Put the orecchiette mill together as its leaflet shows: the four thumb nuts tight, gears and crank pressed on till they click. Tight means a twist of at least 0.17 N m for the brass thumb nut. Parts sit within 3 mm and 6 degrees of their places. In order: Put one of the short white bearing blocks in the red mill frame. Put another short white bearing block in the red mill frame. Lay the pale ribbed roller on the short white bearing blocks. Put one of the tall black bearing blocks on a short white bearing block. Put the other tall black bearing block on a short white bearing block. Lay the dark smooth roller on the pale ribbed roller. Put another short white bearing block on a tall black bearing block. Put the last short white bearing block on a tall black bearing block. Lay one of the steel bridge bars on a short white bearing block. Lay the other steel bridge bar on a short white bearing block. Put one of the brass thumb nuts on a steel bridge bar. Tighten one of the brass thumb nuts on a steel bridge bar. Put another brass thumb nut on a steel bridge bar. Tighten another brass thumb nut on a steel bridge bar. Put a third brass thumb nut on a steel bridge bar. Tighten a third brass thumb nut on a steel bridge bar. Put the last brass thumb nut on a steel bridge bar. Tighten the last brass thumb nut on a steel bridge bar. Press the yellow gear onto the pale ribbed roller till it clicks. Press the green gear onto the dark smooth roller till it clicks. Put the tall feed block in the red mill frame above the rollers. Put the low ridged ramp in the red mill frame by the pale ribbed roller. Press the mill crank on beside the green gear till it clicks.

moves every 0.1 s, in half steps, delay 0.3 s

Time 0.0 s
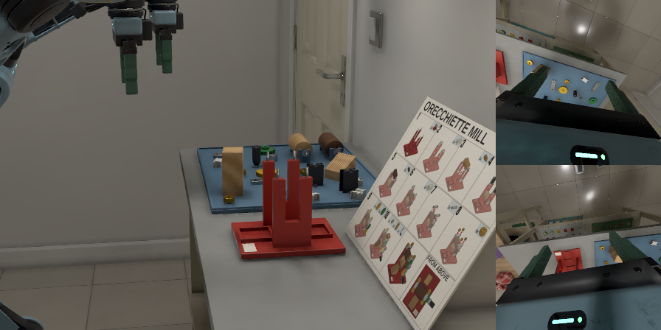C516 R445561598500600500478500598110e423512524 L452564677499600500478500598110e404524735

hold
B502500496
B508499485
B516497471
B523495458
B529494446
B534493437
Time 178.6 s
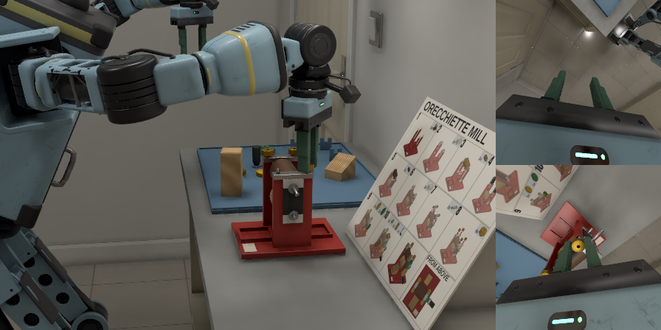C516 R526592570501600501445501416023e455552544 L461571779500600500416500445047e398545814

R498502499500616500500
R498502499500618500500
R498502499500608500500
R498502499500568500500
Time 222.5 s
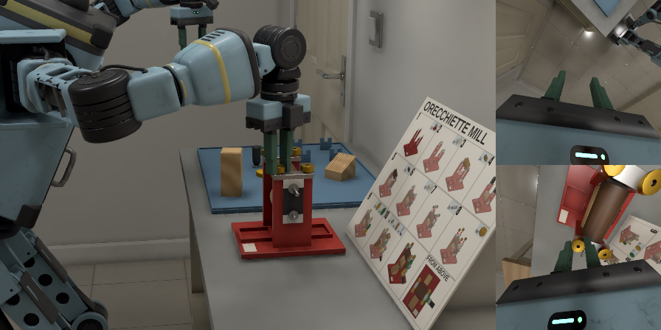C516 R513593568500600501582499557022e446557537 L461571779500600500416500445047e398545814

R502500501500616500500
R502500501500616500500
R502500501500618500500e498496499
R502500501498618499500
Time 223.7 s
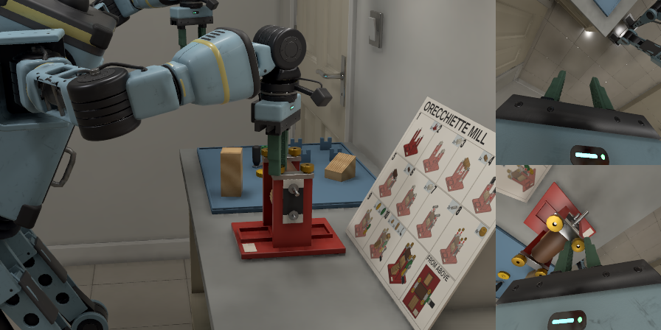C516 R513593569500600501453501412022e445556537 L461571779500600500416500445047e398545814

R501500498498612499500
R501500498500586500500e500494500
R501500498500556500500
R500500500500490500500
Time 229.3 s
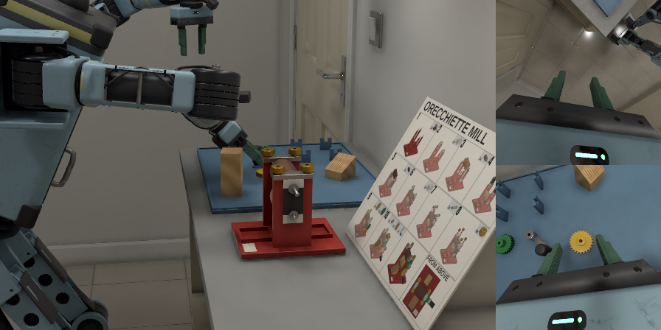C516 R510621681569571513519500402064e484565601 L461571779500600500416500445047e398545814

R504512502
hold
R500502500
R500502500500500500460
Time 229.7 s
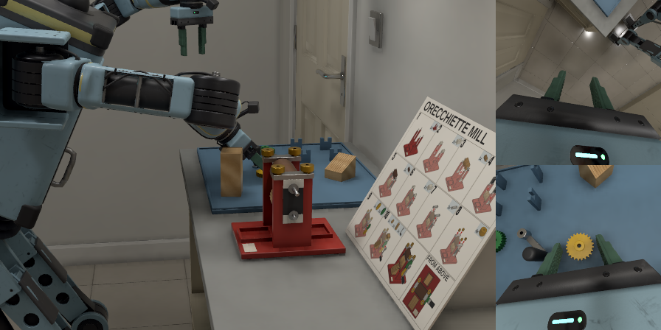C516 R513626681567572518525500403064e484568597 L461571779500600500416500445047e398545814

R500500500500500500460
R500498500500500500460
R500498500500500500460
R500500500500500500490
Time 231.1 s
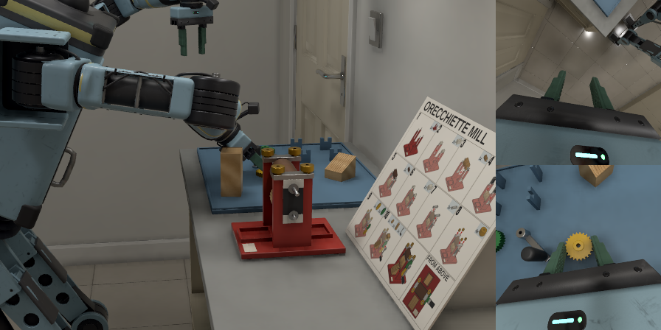C516 R513627681567572518525500403048e484569597 L461571779500600500416500445047e398545814

R505404448515508506500e484452426
R508420416527514514500e467470384
R508438397533516519500e450488368
R510446387535518520500e434496365
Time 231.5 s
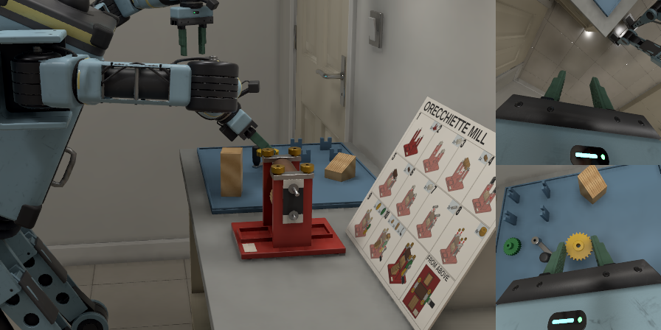C516 R513611679567572518525501403048e484559594 L461571779500600500416500445047e398545814

R508452386533518519500e422496373
R508454386533518521500e414498387
R511456385532520522500e407498397
R511458385530520522500
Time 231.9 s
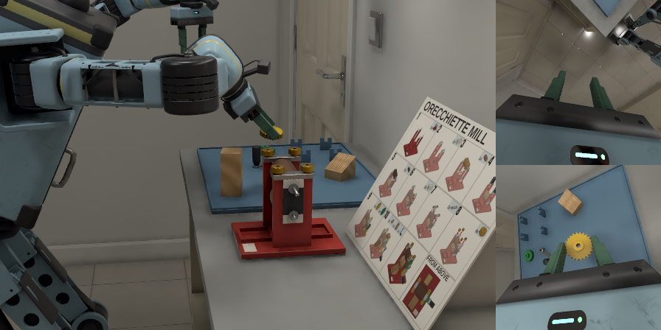C516 R515596658561575528511526404048e474555566 L461571779500600500416500445047e398545814

R509462382529520523500
R508468379528518525500
R508474379528518525500
R508480379528520527500
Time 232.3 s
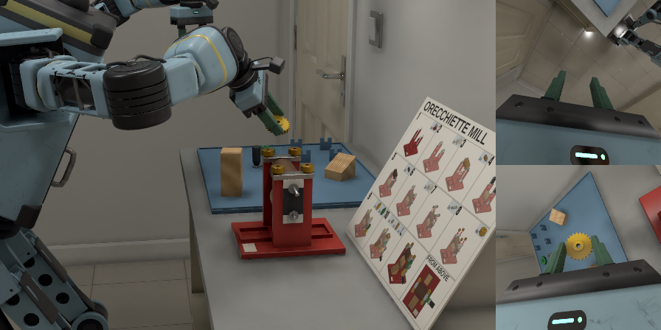C516 R517586632553576538492549413048e455554543 L461571779500600500416500445047e398545814

R509486378527520529500
R508492375527518529500
R508498375524518530500
R507502377522520529500
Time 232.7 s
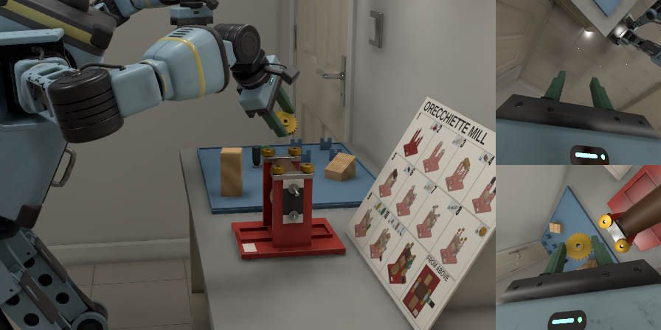C516 R520580606544576547469562428048e438556532 L461571779500600500416500445047e398545814

R507508377523520532500
R508514379524520536500e515496504
R506528389523520538500
R505540402520522539500
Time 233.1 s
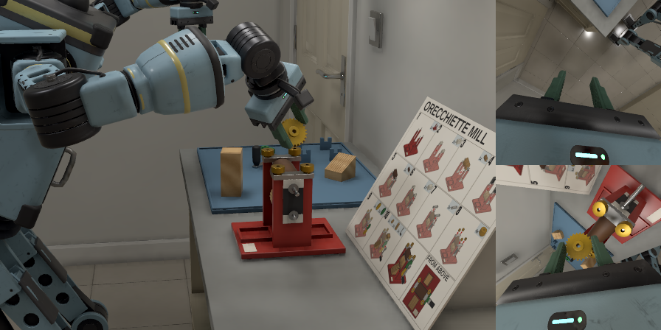C516 R522578578534575556446565447048e431557529 L461571779500600500416500445047e398545814

R502570425518520540500
R501600448518520540500
R500616476516518539500
R496616500515518537500
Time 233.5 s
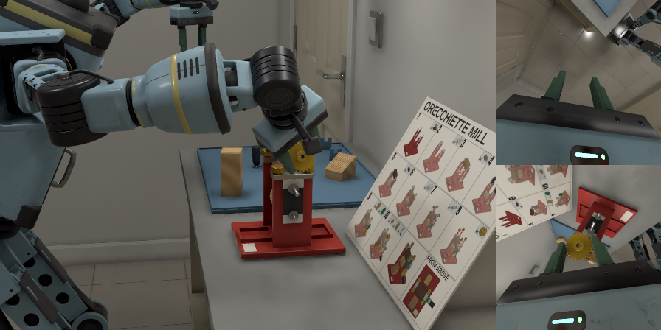C516 R524584554523572565422554468048e436557532 L461571779500600500416500445047e398545814

R493590527510512528500
R492550549
R493518551
R494504539
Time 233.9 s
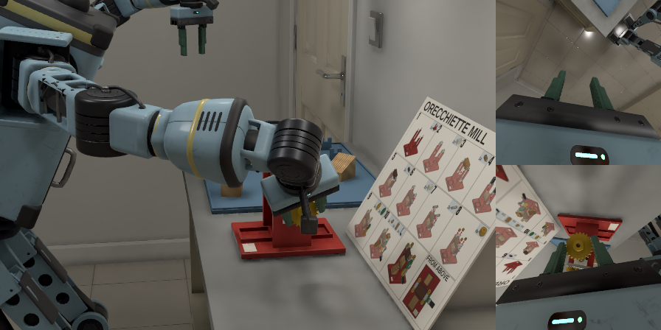C516 R524607547511568572406531485047e446564537 L461571779500600500416500445047e398545814

R498500521
R499500506
hold
hold
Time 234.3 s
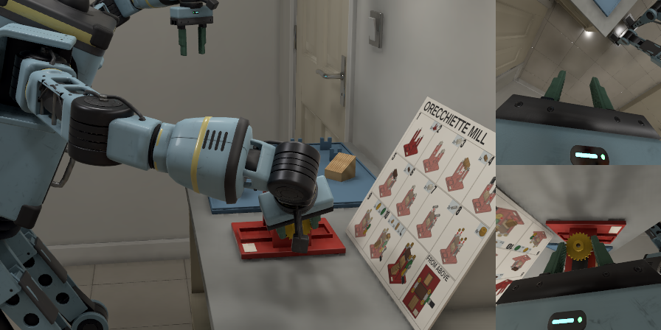C516 R522614557509568573404526487047e443566536 L461571779500600500416500445047e398545814

hold
R499498502
R500496504
R502492505
R501492507
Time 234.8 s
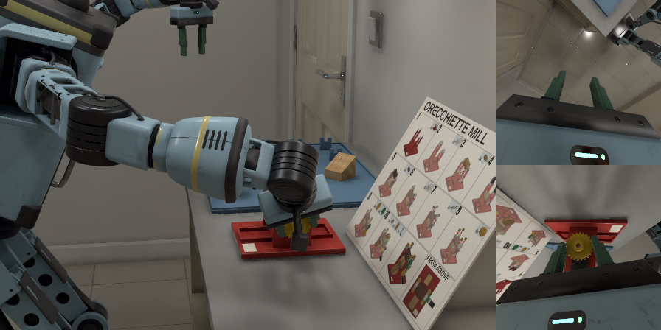C516 R522614558509568573404526487047e443566535 L461571779500600500416500445047e398545814

R501496509
R500498511
R498500510
R499500508
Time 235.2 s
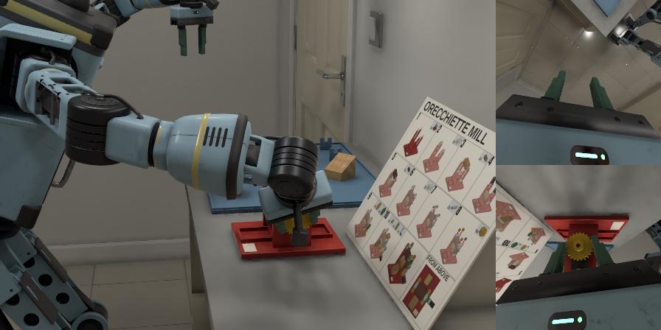C516 R522613559509568573404526487047e442566535 L461571779500600500416500445047e398545814

R499500508
R500500511
R500502511
R498502510
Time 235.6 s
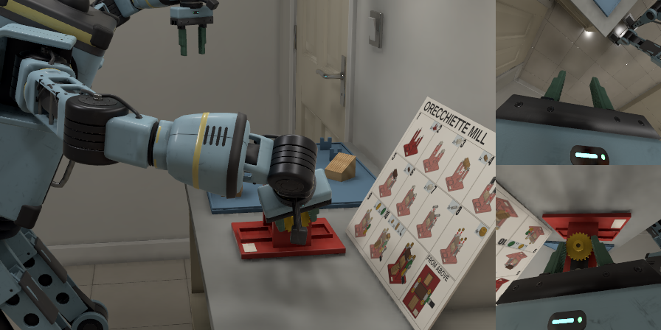C516 R522612561509568573404526487047e442566535 L461571779500600500416500445047e398545814

R498502510
R499502508
R499502506
R498502510500500500500
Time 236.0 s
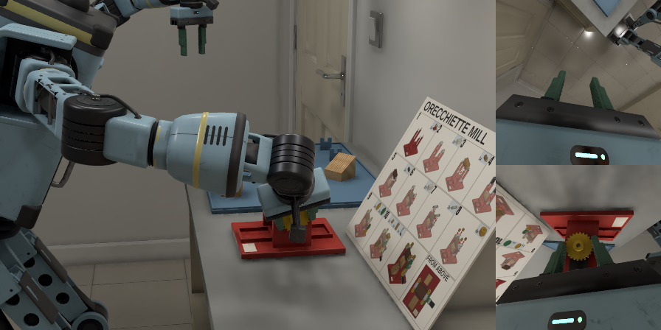C516 R521613564509568573404526487047e441566534 L461571779500600500416500445047e398545814

R499502513
R498502514
R499502517
R498502521
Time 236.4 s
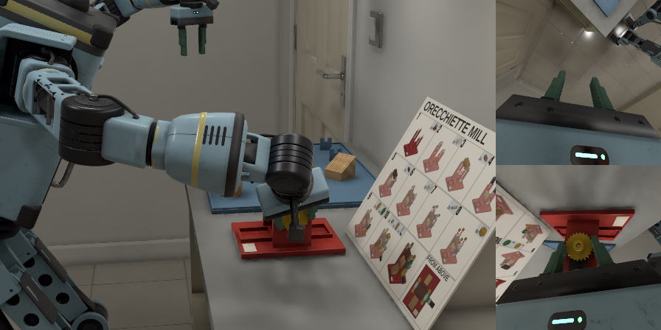C516 R521613564510568573404527488047e440566534 L461571779500600500416500445047e399545814

R497502523
R498502525
R497502527
R498502530
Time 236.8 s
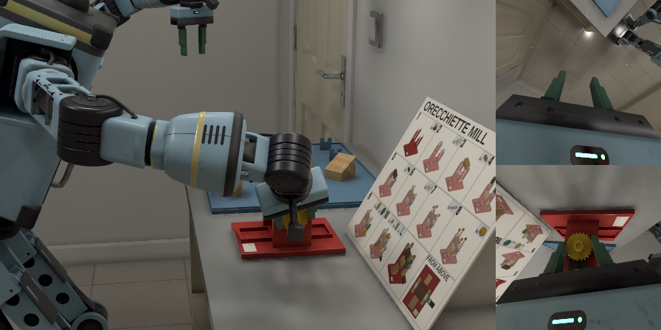C516 R521613564511568572404527489047e440565534 L461571779500600500416500445047e399545814

R500500504502498501500
hold
hold
hold
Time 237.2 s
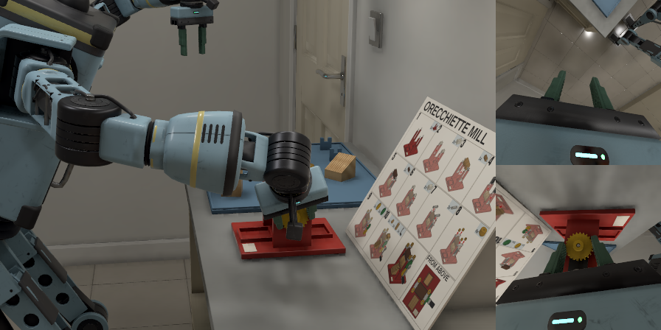C516 R521613564511569572404527489048e439565533 L461571779500600500416500445047e399545814

hold
hold
R499500502500500500500
hold
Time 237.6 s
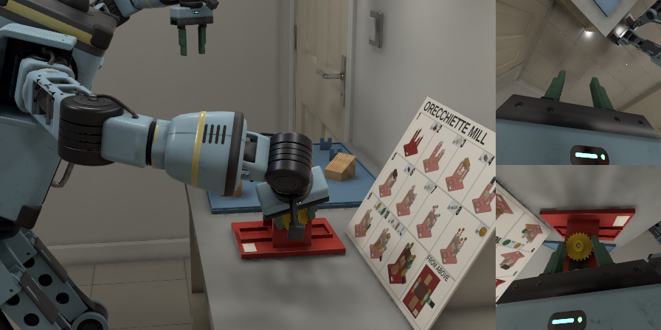C516 R521613564510568572404527488048e440566534 L461571779500600500416500445047e398545814

hold
hold
R500500500
hold
hold
hold
R500500500500500500517
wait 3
R501500498
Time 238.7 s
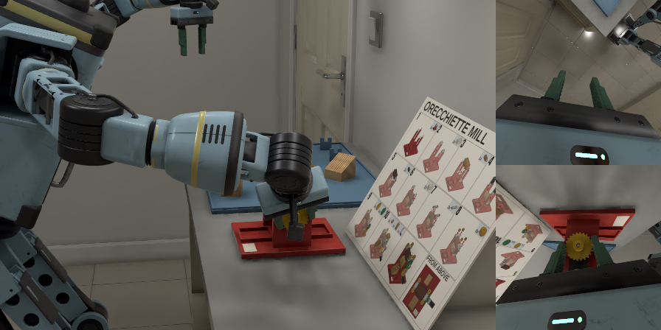C516 R521613564510568572404527488054e440566534 L461571779500600500416500445047e398545814

R501502483502498501500
R504498465
R506460466498492490500
R507412479494486478500
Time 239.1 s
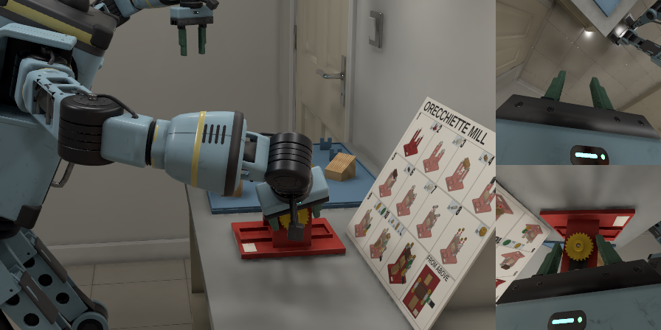C516 R521613564510568572404527488065e440566534 L461571779500600500416500445047e398545814

R503384497493484471500
R502380516490480467500
R499392548489478465500
R499412578487476464500
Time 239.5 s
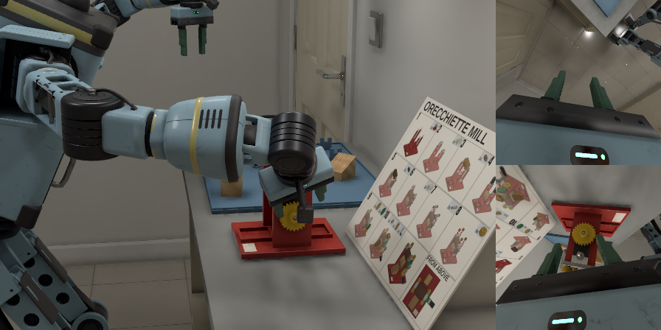C516 R523600558512568572409536481065e441564534 L461571779500600500416500445047e398545814

R495434602487476464500
R494452615487476464500
R492466621488478467500
R492474625487478468500e511488505
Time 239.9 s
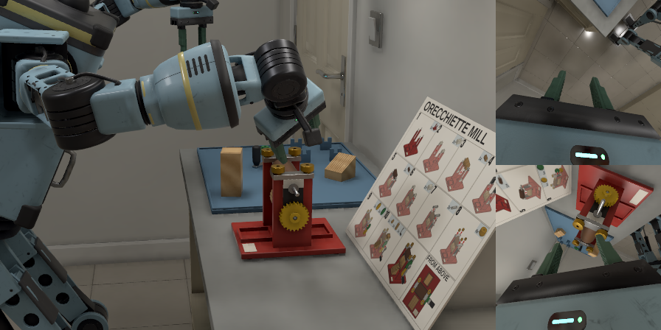C516 R522578571519571568427557462065e437558532 L461571779500600500416500445047e398545814

R492476625487478468500
R490476624487480470500
R489482626486480472500
R492482625486480472500
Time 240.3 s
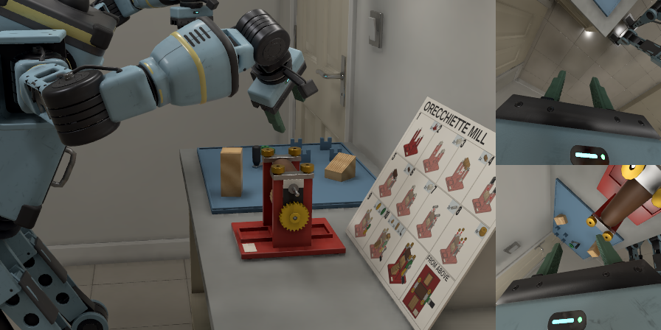C516 R520571597526572565451568445065e438557532 L461571779500600500416500445047e398545814

R492490625486478472500e560486539
R491500627484478471500e564482547
R490510624482478471500e569486558
R490520624482478471500e568486564
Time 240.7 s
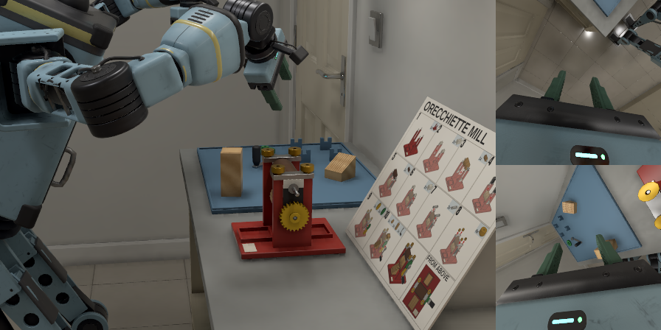C516 R517567625532572561475569432065e447555538 L461571779500600500416500445047e398545814

R491532622483478473500
R491540618481478472500
R489548615481480472500
R490554613481480474500
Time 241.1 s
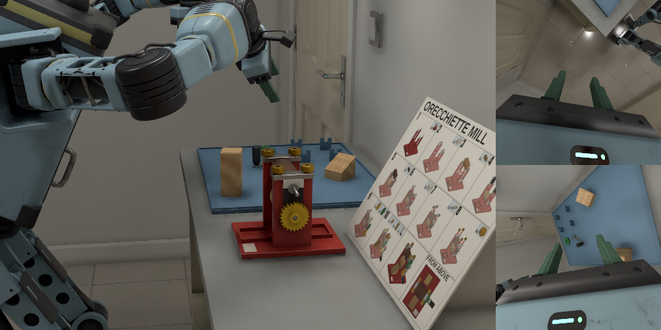C516 R514571652538572557502561421065e462551551 L461571779500600500416500445047e398545814

R491558612480480476500e552502601
R491558612480480476500e545504607
R492558610481480474500e538510610
R490560609478480475500e530512617
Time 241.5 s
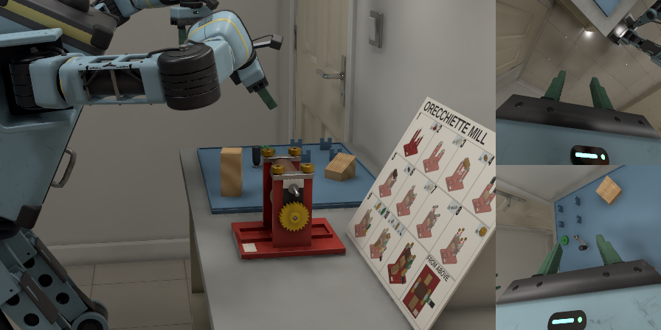C516 R512582678544572553526546415065e476552570 L461571779500600500416500445047e399545814

R492558610478480475500e520510620
R492558610477480477500e510510624
R493558606477480477500e500512622
R495560598477482477500e491516618
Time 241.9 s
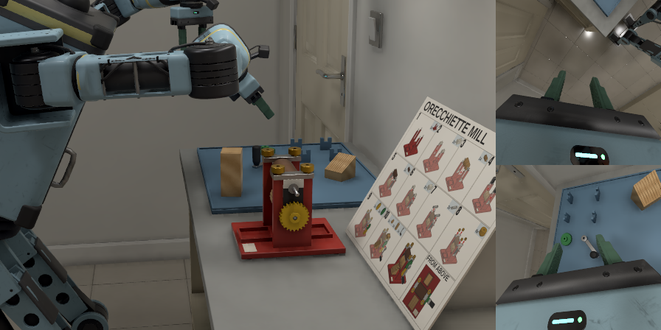C516 R509594703549572549547526415065e484553595 L461571779500600500416500445047e399545814

R502564575485488485500e487528590
R510564548493494495500e489536556
R513554521498498499500
R510540507
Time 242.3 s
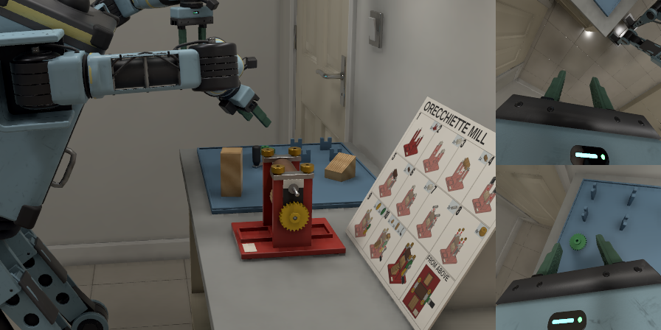C516 R507607726555571545561503421065e484556622 L461572779500600500416500445047e399545814

R508518501
R503506499
hold
hold
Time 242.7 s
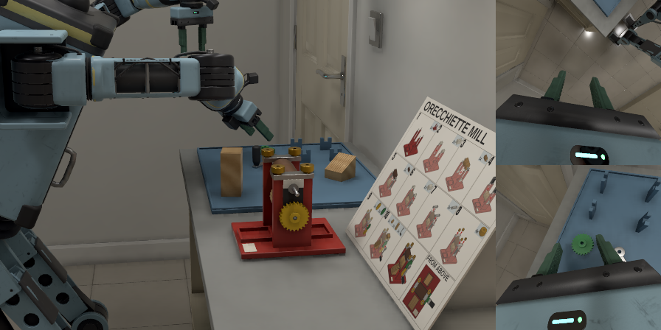C516 R509618730555571545562501422065e482562630 L461571779500600500416500445047e398545814

hold
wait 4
R507516503500502500500
R514532504500504500500
R513538506500504500500
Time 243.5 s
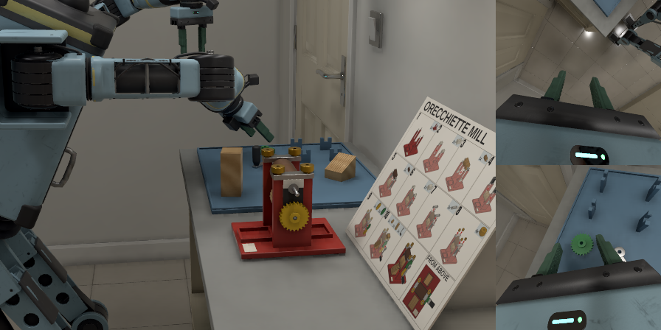C516 R510618730555571545562501422065e482563630 L461571779500600500416500445047e398545814

R510534507
R507524505
R504512502
R502504501
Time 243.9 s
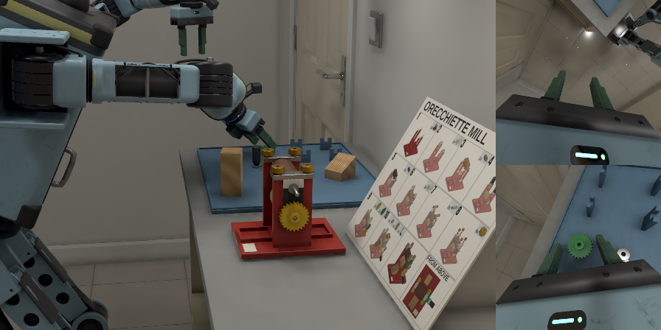C516 R512624731556571543560501420065e481567632 L461571779500600500416500445047e398545814

hold
hold
R500500500500500500460
R500500500500500500460
R500500500500500500460
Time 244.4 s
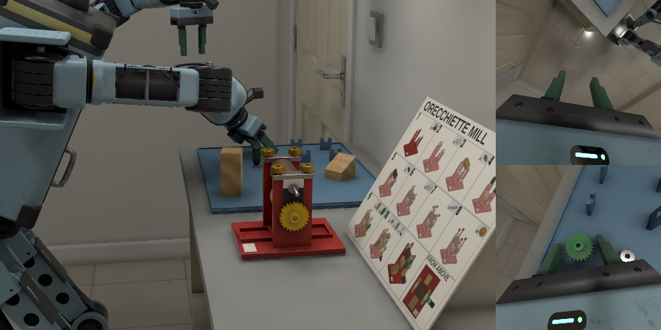C516 R513627732556571543560501420065e480569633 L461571779500600500416500445047e398545814

R500500500500500500460
R500500500500500500490
R500500500500500500490
R500500500500500500490
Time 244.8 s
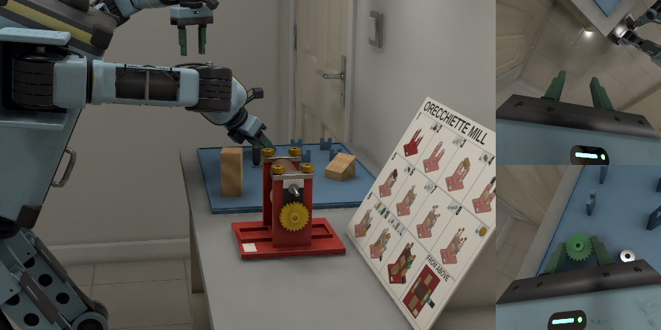C516 R513627732556571543560501420048e480569633 L461571779500600500416500445047e398545814

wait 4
R500480500
R500456496e506468492
R502430475503504503500e512454466
R502420449509508508500e518454438
R505430417516514513500e519466406
R507446394521518516500e514482377
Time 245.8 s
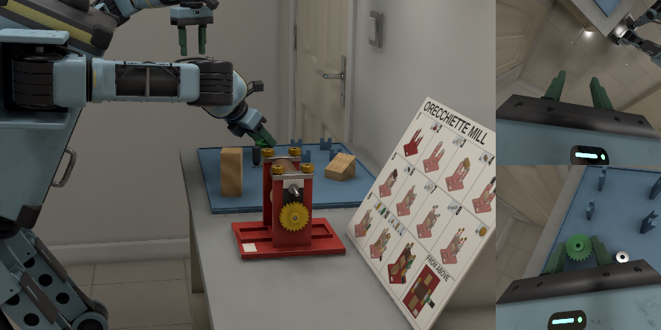C516 R513620731556571544560502420048e481566633 L461571779500600500416500445047e398545814

R507454383524518519500e504492369
R506456381524520521500e493494364
R506458381524520521500e481496368
R508458381522520520500e470496372
